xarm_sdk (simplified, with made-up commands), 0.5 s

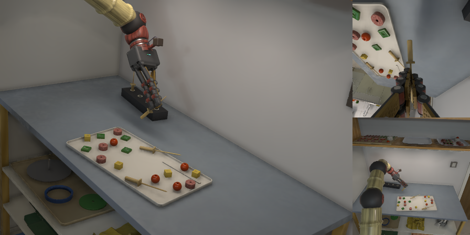R 748 98 113, 6 -72 -69, 92 30 -23, 2. Base. Camera 134 -1196 691, 43 81 -40, 90 -42 12
arm.set_servo_cartesian([748.4, 97.7, 113.4, -161.3, 43.2, 121.2])
arm.set_gripper_position(10)
base.move(0.0, 0.0, 0.0)

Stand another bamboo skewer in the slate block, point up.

arm.set_servo_cartesian([778.5, 164.8, 124.3, -161.6, 62.6, 131.4])
arm.set_gripper_position(0)
base.move(-0.1, 0.1, 0.0)
